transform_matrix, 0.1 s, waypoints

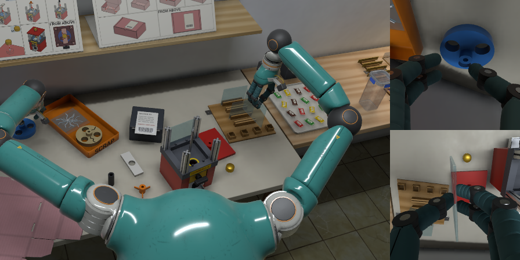R 535 -228 293, -3 6 -100, -52 85 7, 0, tips 0 -8 145, 12 7 146, -12 7 146. L 618 543 75, 37 25 -89, -72 69 -10, 33, tips 0 26 146, 12 -25 147, -12 -24 147. Base. Camera -631 142 1318, 70 -11 -70, -4 -99 12
right matrix: -0.855 -0.517 -0.034 0.535 -0.518 0.853 0.059 -0.228 -0.001 0.068 -0.998 0.293; gripper: 0.000; thumb: 0.000 -0.008 0.145; index: 0.012 0.007 0.146; middle: -0.012 0.007 0.146
left matrix: -0.589 -0.716 0.375 0.618 -0.677 0.690 0.255 0.543 -0.441 -0.104 -0.891 0.075; gripper: 0.033; thumb: 0.000 0.026 0.146; index: 0.012 -0.025 0.147; middle: -0.012 -0.024 0.147
base: 0.000 0.000 0.000

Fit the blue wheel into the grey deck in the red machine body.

right matrix: -0.858 -0.512 -0.035 0.534 -0.513 0.856 0.056 -0.228 0.002 0.066 -0.998 0.293; thumb: 0.000 0.007 0.138; index: 0.012 -0.004 0.141; middle: -0.012 -0.007 0.139
left matrix: -0.542 -0.741 0.397 0.619 -0.696 0.660 0.283 0.575 -0.472 -0.123 -0.873 0.071
